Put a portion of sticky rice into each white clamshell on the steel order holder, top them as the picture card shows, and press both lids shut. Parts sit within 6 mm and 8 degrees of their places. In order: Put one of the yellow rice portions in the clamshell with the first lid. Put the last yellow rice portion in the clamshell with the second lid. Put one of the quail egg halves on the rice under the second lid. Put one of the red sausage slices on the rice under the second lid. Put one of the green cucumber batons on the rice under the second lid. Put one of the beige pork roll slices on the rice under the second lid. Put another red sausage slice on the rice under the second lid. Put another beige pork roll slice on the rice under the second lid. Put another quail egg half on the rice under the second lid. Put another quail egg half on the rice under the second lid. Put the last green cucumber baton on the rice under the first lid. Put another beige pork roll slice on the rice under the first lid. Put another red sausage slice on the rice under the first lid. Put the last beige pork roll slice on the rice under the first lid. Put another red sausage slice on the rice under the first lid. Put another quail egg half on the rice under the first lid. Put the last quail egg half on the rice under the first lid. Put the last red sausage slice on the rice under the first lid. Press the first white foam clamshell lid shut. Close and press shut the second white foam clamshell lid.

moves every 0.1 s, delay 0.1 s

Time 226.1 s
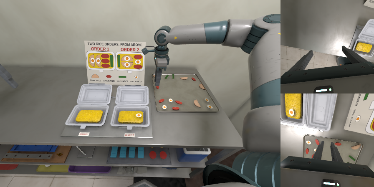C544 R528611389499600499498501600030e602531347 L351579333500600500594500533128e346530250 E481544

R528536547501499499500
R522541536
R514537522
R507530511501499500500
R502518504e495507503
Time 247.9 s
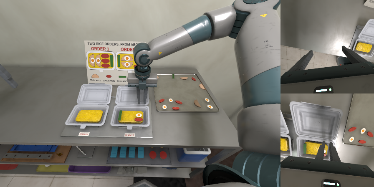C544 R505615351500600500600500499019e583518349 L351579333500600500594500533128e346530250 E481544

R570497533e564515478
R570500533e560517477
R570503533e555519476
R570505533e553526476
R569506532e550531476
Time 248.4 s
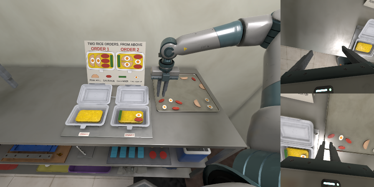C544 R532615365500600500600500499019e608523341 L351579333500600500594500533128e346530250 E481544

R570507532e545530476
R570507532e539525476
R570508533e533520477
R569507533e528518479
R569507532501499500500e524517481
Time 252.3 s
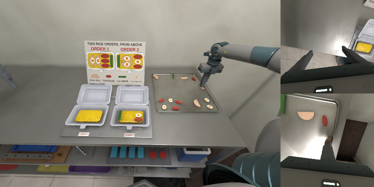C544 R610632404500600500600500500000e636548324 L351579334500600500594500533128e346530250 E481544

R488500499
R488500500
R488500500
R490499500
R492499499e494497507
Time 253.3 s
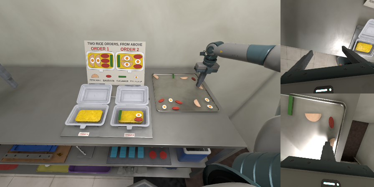C544 R604631404500600500600500500000e634546326 L351579333500600500594500533128e346530250 E481544

hold
hold
hold
hold
R502496498500500500540
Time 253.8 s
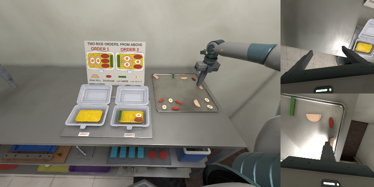C544 R604629404500600500600500500000e634545326 L351579333500600500594500533128e346530250 E481544

R504495498500500500540
R507493498500500500538
R507493499
R506495499
hold
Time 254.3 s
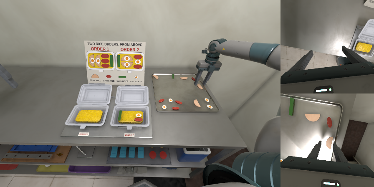C544 R606628404500600500600500500050e635545325 L351579333500600500594500533128e346530250 E481544

hold
R500498499
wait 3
R501501499500500500482
R502504499
R504509499
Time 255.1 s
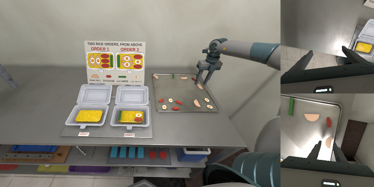C544 R607627404500600500600500500050e635545325 L351579333500600500594500533128e346530250 E481544

R504513499500499500500
R503513499
R501511499
R500507499
hold
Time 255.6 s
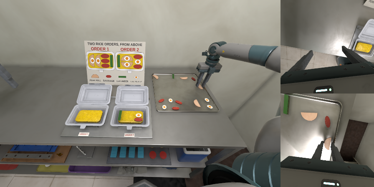C544 R608632404500600500600500501032e635547325 L351579333500600500594500533128e346530250 E481544

hold
hold
hold
R500499499500500500497
hold
R500498499500500500497
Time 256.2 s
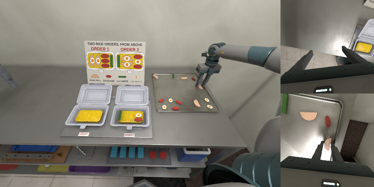C544 R608633404500600500600500501029e635547325 L351579333500600500594500533128e346530250 E481544

hold
hold
hold
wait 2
R499499499501500500497
R499499499501500500496
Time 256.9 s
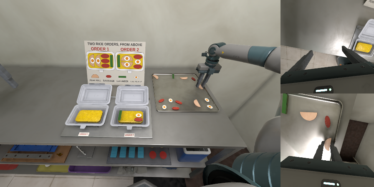C544 R608633405500600500600500501027e634547325 L351579333500600500594500533128e346530250 E481544

R500499499500500500509
R500499499500500500497
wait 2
R500499499500500500496
R500499498500500500509
hold
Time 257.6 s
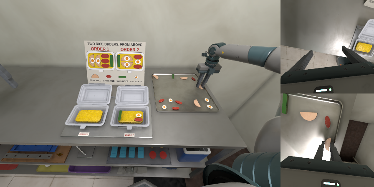C544 R608633404500600500600500501024e635547325 L351579333500600500594500533128e346530250 E481544

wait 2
R499492499
R496484497500499500500
R483477490500494500500
R468474481500488500500
R452478471500483500500
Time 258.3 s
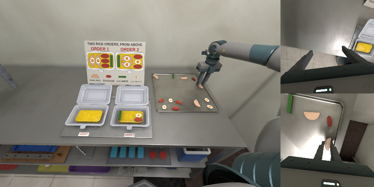C544 R604628402500600500600500506025e636546324 L351579333500600500594500533128e345530250 E481544

R442482465500479500500e500490498
R436488461499477500500
R434489460499476500500
R433490459499476500500
R433491459499476501500
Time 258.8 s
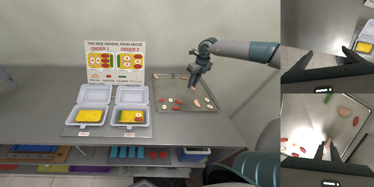C544 R583622390501600500595499532025e636543323 L351579334500600500594500533128e346530250 E481544

R433491459499476501500e482489517
R433492459499476501500e478487520
R432491460499476501500e472485524
R433491459499476501500e468486526
R433491459499476501500e464483527
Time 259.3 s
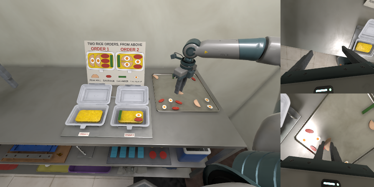C544 R557619374501600500579499561025e629539329 L351579334500600500594500533128e346530250 E481544

R433491459499476501500
R433492459500476501500
R433492459500476500500
R433494459500476500500
R433496459499476500500e440485530
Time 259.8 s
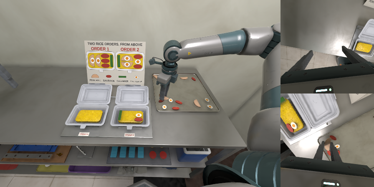C544 R530616359501600501555499583025e614532340 L351579333500600500594500533128e346530250 E481544

R433498459499476501500e435487528
R434500460499476501500e432490526
R434502459499476501500e428492523
R434503460499476501500
R437505461500477501500
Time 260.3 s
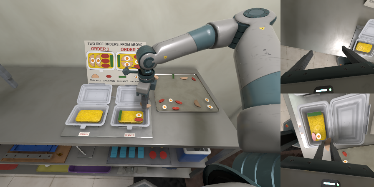C544 R502616342501600500522500597025e582526353 L351579333500600500594500533128e346530250 E481544

R441506464500479501500
R456509472500484501500
R471511481
R486509490
hold
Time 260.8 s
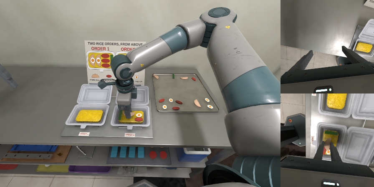C544 R485620332501600500502500600025e562528356 L352579333500600500594500533128e346530250 E481544

hold
hold
hold
hold
hold
hold
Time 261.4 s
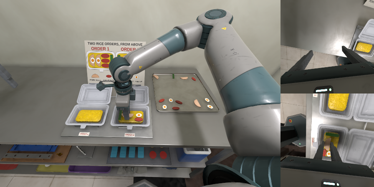C544 R484620331500600500502500600025e562528356 L352579333500600500594500533128e346530250 E481544

hold
hold
R502499500
R503499500
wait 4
R501502499
R501504499
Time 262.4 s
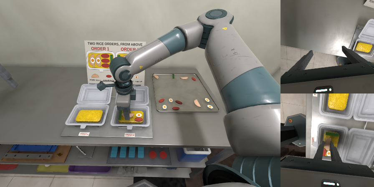C544 R485620332500600500502500600025e562528356 L352579333500600500594500533128e346530250 E481544

R501509499500499500500
R501512499e496507502
R501512499e497507502
R501510499e498506502
Re498504501
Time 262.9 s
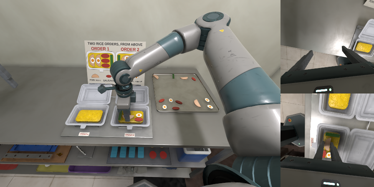C544 R485624331500600500501500600025e561530357 L352579333500600500594500533128e346530250 E481544

hold
hold
hold
R501500500500500500510
R501500500500500500509
hold
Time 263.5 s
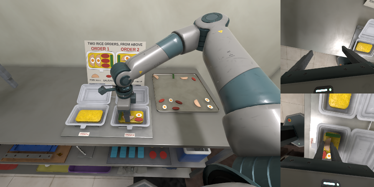C544 R485625331500600500501500600026e561531357 L352579333500600500594500533128e346530250 E481544

hold
R502498499
R502492499
R503485500500501500500
R512481502500506500500
R522481504500512500500
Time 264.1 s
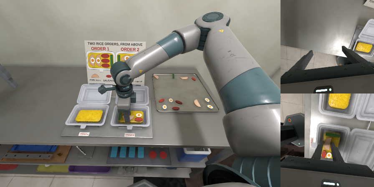C544 R485624331500600500501500600034e561530357 L352579333500600500594500533128e346530250 E481544

R532484507500518501500
R537489508500522501500
R540494509500525500500e543497492
R541497510500526500500e543497490
R541498510500527499500
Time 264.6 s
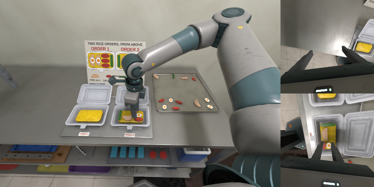C544 R496618334500600500524500597034e575527354 L352579333500600500594500533128e346530250 E481544

R542499509500527500500
R542499509500526500500
R542500509500526500500
R542501510500526499500
R542502509500527499500
